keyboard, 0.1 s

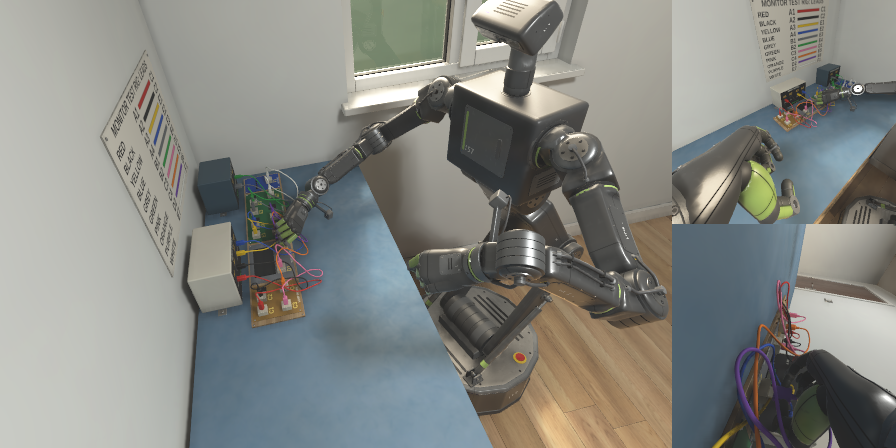R -266 852 947, -85 46 -25, 20 -15 -97, 7, tips 16 31 107, 20 61 109, 7 46 62, -10 44 55, -23 42 51. L 147 610 553, 6 87 49, 99 0 -14, 15, tips 17 -26 106, 17 -68 108, 7 -44 74, -10 -40 66, -22 -39 60. Base. Camera 898, -6 65 76, 100 9 0

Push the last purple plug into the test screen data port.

R> f1 x7
